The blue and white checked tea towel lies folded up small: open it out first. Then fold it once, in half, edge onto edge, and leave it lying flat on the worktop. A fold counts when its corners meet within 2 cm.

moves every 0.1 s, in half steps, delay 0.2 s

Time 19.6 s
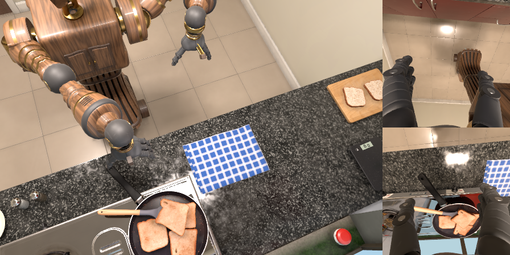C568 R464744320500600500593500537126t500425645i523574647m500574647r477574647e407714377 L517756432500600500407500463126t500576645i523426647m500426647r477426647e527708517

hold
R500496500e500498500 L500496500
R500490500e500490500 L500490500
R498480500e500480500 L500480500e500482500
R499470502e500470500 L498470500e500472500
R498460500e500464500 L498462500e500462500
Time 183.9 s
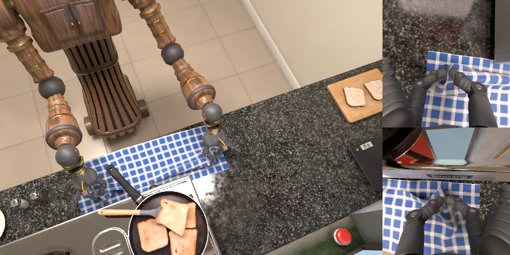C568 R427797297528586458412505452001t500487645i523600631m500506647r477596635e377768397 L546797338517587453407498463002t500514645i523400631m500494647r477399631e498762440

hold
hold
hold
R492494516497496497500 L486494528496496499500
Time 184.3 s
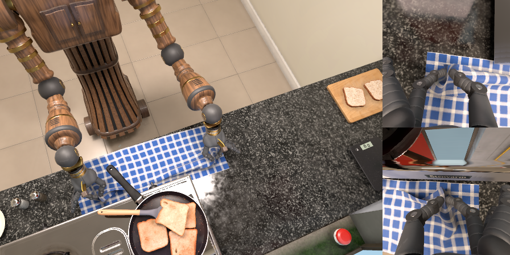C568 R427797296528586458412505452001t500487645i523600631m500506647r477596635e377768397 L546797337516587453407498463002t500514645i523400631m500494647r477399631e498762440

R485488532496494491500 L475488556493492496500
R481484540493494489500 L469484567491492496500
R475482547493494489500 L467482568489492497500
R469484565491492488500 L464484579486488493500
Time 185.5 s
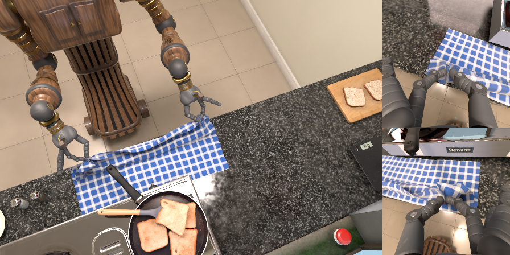C568 R410784337551568447421512439001t500487645i523600631m500506647r477596635e356780445 L526784383545568443422499437002t500514645i523400631m500494647r477399631e485774499

L493500514
R501502494500500500500 L501502496
R502504493 L502502491
hold
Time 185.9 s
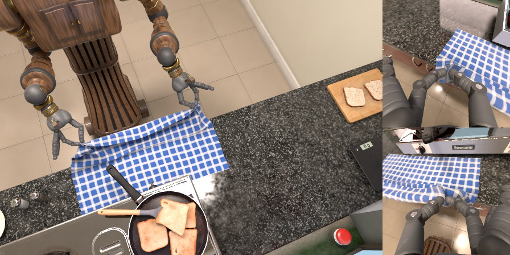C568 R406783346554564445423513438001t500487645i523600631m500506647r477596635e351779453 L522783393552564444427499431002t500514645i523400631m500494647r477399631e480774505

hold
hold
L500500502
hold
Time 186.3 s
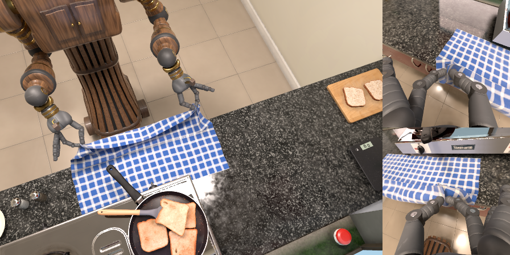C568 R406783346554564445423512438001t500487645i523600631m500506647r477596635e351779453 L522783392552564444427499432002t500514645i523400631m500494647r477399631e479774504

hold
hold
hold
hold
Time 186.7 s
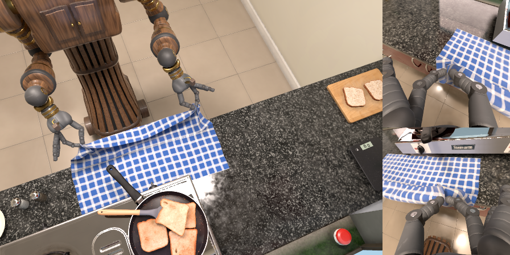C568 R406784345554564445423512438001t500487645i523600631m500506647r477596635e351779453 L523783391552565444427500432002t500514645i523400631m500494647r477399631e480774504

hold
hold
L500500500
hold
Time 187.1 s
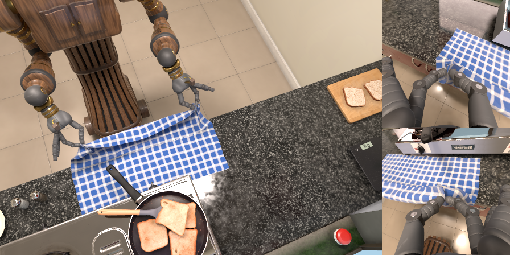C568 R406783346554564445423512438001t500487645i523600631m500506647r477596635e351779453 L523783392552565444427500432002t500514645i523400631m500494647r477399631e480774504

hold
hold
hold
hold
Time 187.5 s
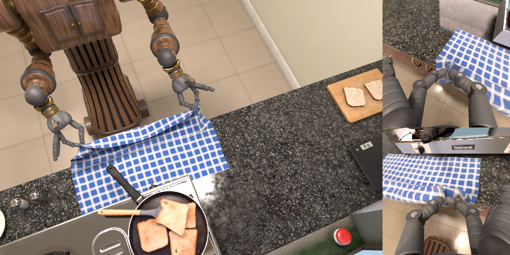C568 R406783346554564445423512438001t500487645i523600631m500506647r477596635e351779453 L523783392552565444427500432002t500514645i523400631m500494647r477399631e480774504

hold
hold
hold
hold
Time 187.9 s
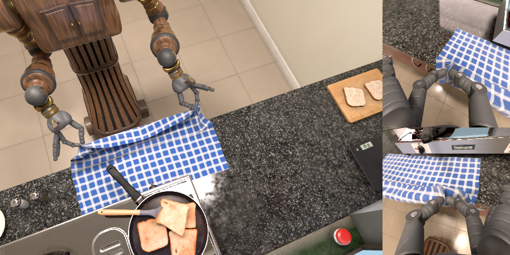C568 R406783346554564445423512438001t500487645i523600631m500506647r477596635e351779453 L523783392552565444427500432002t500514645i523400631m500494647r477399631e480774504

R485510532495498497500 L485510532495492497500
R473522564492498494500 L473520564492486492500
R469526576490498492500 L467524574491484490500i500499499
R470528571490498492500 L468528570493484489500
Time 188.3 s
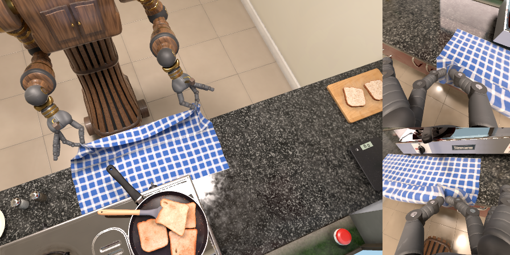C568 R405786349555562445423512437001t500487645i523600631m500506647r477596635e346776463 L521786395555563445430499429002t500514645i523400631m500494647r477399631e471773511

R476536555492496494500 L475536556494486491500
R483542539495498495500 L483542539497488495500
R490540527497498495500 L491540529497490497500
R492534525497498497500 L492534527497492497500
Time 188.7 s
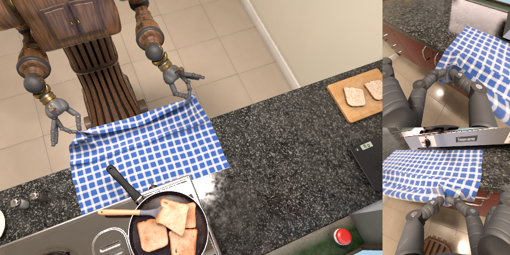C568 R398792364559555442425511435001t500487645i523600631m500506647r477596635e335768479 L515792410565556448438500422002t500514645i523399630m500494647r477399631e450769522

R491526523 L491526523499496496500
R492518518498500499500 L492518516500498498500
R494510510 L494510508
R499504502 L498504500
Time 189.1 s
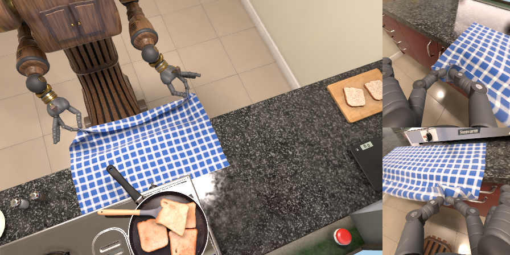C568 R397799368561553441426512434001t500487645i523600631m500506647r477596635e331765483 L513798414569554451441500419002t500514645i523399630m500494647r477399631e444767524

hold
hold
hold
hold
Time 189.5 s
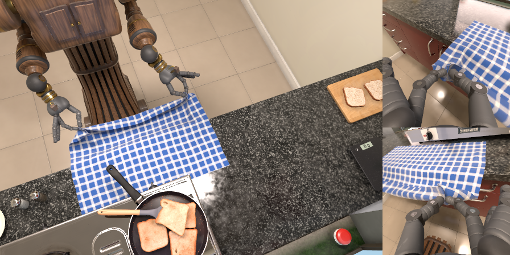C568 R396800370561553441426512434001t500487645i523600631m500506647r477596635e330764484 L513800415569554451442500419002t500514645i523399630m500494647r477399631e443766525

R502500500
L502500500
R502500500
hold
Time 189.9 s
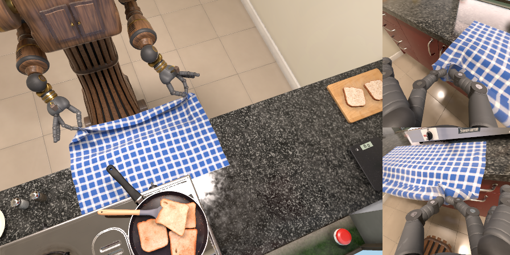C568 R396800370561552441426512434001t500487645i523600631m500506647r477596635e331764484 L513800415569554451442500419002t500514645i523399630m500494647r477399631e443766525

L500498502
hold
hold
hold
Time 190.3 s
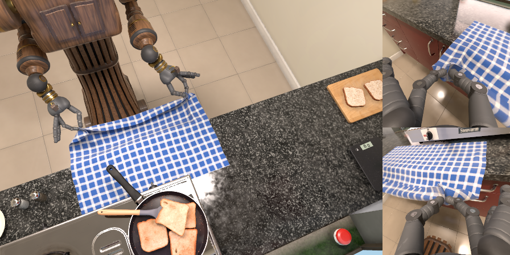C568 R397800369561553441426512434001t500487645i523600631m500506647r477596635e331764484 L513800415569554451442500419002t500514645i523399630m500494647r477399631e443766525

R500500500 L500500498500500498500
hold
hold
hold
